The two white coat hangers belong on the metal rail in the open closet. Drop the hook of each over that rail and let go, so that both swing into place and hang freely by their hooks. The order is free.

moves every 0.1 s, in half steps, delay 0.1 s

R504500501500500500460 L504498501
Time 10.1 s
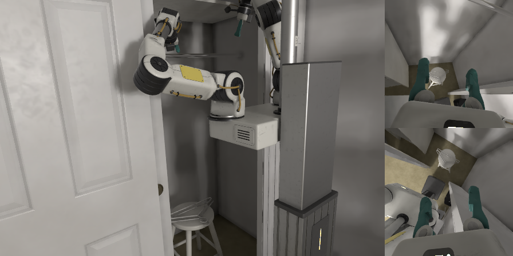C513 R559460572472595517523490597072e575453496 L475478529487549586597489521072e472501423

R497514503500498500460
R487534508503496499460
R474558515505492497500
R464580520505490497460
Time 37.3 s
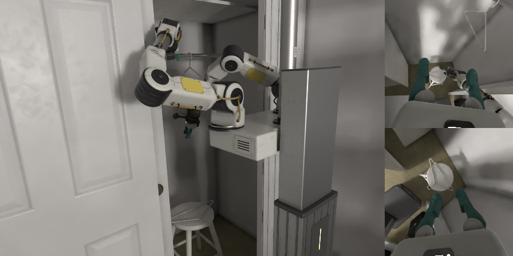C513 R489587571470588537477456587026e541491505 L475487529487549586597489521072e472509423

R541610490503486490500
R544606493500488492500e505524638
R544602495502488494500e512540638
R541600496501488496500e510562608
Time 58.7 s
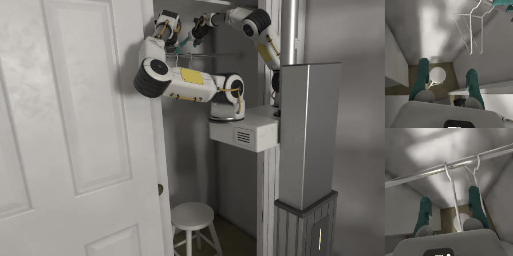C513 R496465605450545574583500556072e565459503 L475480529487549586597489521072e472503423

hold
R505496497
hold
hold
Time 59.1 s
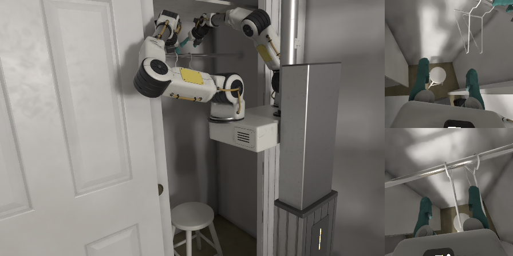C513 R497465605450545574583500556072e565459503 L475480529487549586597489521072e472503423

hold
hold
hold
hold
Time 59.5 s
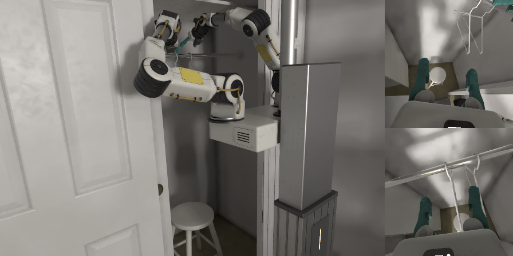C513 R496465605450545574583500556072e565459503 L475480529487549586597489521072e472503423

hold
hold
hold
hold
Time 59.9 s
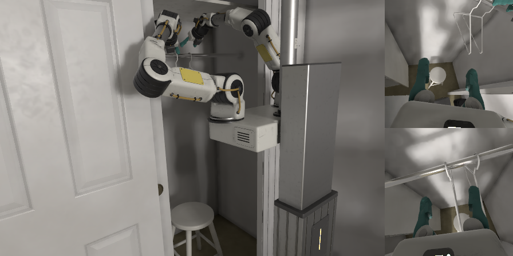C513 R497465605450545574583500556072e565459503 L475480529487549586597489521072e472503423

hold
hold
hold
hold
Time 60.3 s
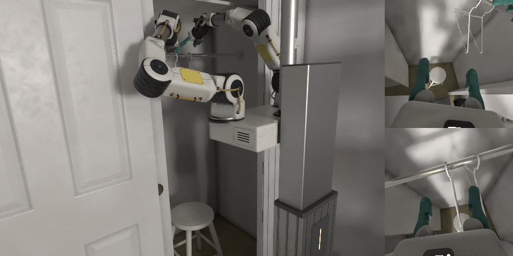C513 R497465605450545574583500556072e565459503 L475480529487549586597489521072e472503423

hold
hold
hold
hold
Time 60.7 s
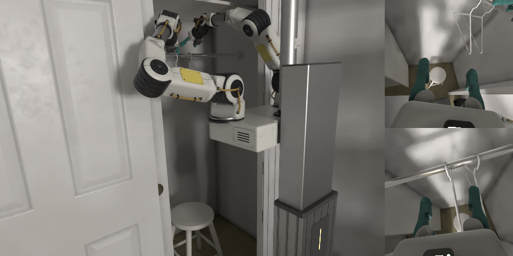C513 R496465605450545574583500556072e565459503 L475480529487549586597489521072e472503423

hold
hold
hold
hold
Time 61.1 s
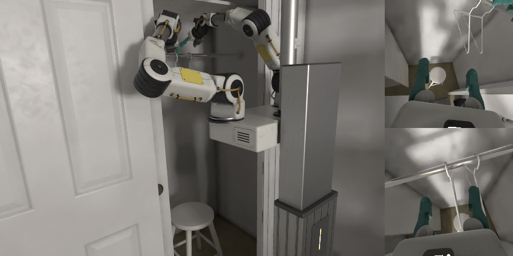C513 R497465605450545574583500556072e565459503 L475480529487549586597489521072e472503423

hold
hold
hold
hold
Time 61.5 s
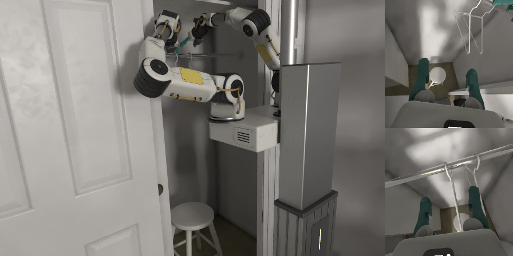C513 R497465605450545574583500556072e565459503 L475480529487549586597489521072e472503423

hold
hold
hold
hold
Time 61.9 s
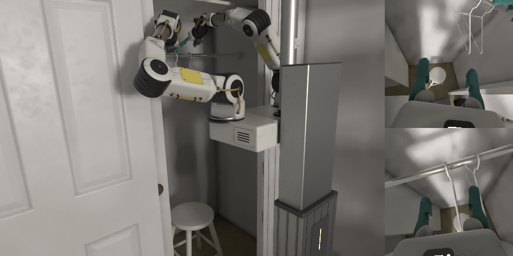C513 R497465605450545574583500556072e565459503 L475480529487549586597489521072e472503423

hold
hold
hold
hold
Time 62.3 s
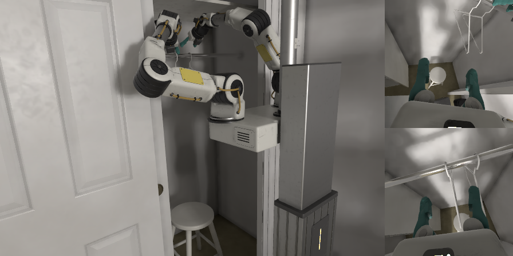C513 R497465605450545574583500556072e565459503 L475480529487549586597489521072e472503423

hold
hold
hold
hold
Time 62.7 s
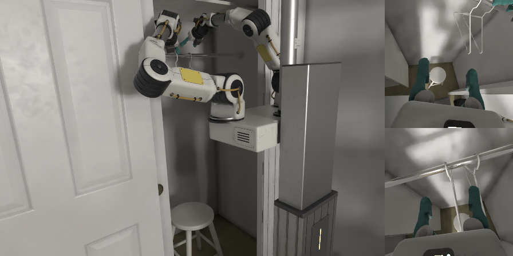C513 R497465605450545574583500556072e565459503 L475480529487549586597489521072e472503423

hold
hold
hold
hold
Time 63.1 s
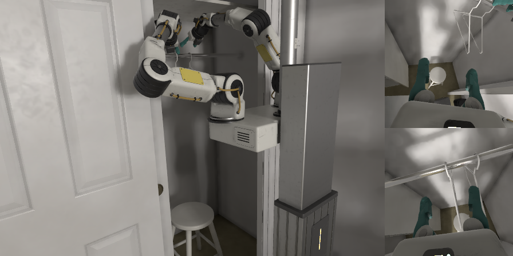C513 R497465605450545574583500556072e565459503 L475480529487549586597489521072e472503423

hold
hold
hold
hold
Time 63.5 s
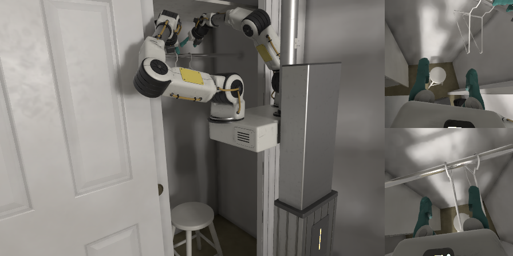C513 R497465605450545574583500556072e565459503 L475480529487549586597489521072e472503423

done
